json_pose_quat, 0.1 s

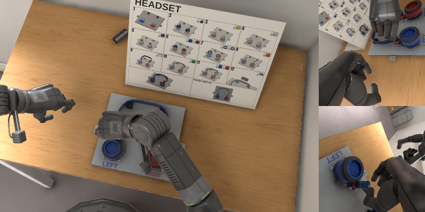R 402 -24 66, 36 10 -93, -26 97 0, 6, tips 18 32 106, 18 62 108, 6 43 74, -10 40 66, -21 39 60. L 400 139 102, 0 0 -100, -64 77 0, 14, tips 18 -27 106, 17 -67 108, 6 -43 74, -10 -40 66, -22 -39 59. Base. Camera 116 -204 1083, 35 6 -93, 21 -98 1
{"right": {"position": [0.402, -0.024, 0.066], "rotation": [0.189, -0.128, 0.973, 0.026], "gripper": 0.006, "thumb": [0.018, 0.032, 0.106], "index": [0.018, 0.062, 0.108], "middle": [0.006, 0.043, 0.074], "ring": [-0.010, 0.040, 0.066], "little": [-0.021, 0.039, 0.060]}, "left": {"position": [0.400, 0.139, 0.102], "rotation": [0.001, 0.341, -0.940, 0.002], "gripper": 0.014, "thumb": [0.018, -0.027, 0.106], "index": [0.017, -0.067, 0.108], "middle": [0.006, -0.043, 0.074], "ring": [-0.010, -0.040, 0.066], "little": [-0.022, -0.039, 0.059]}, "base": [0.000, 0.000, 0.000]}

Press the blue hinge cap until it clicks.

{"right": {"gripper": 0.003, "thumb": [0.017, 0.033, 0.106], "index": [0.018, 0.057, 0.108], "middle": [0.006, 0.044, 0.073], "little": [-0.021, 0.039, 0.059]}, "left": {"thumb": [0.017, -0.026, 0.106], "index": [0.018, -0.067, 0.108], "little": [-0.021, -0.040, 0.059]}}
